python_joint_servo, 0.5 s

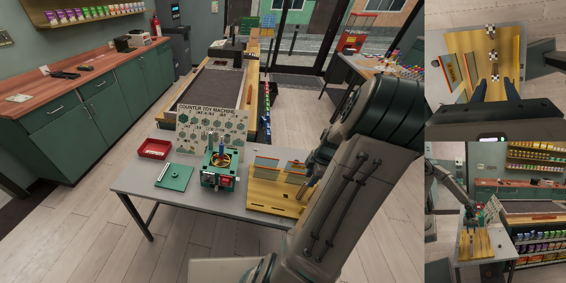R joints 37 23 1 114 0 43 -112, 422 -266 148, 0 0 -100, -97 24 0, 38. Torso joints 518. Base. Head -1 41. Camera 7 148 734, 75 -2 -66, -3 -100 0
arm.servo_j([0.641, 0.399, 0.010, 1.990, -0.008, 0.751, -1.950])
arm.gripper.move(0.038)
torso.move(0.518)
base.move(0.000, 0.000, 0.000)
head.move(-0.025, 0.724)

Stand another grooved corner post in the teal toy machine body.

arm.servo_j([0.622, 0.463, -0.014, 2.014, 0.008, 0.664, -1.973])
head.move(-0.028, 0.725)
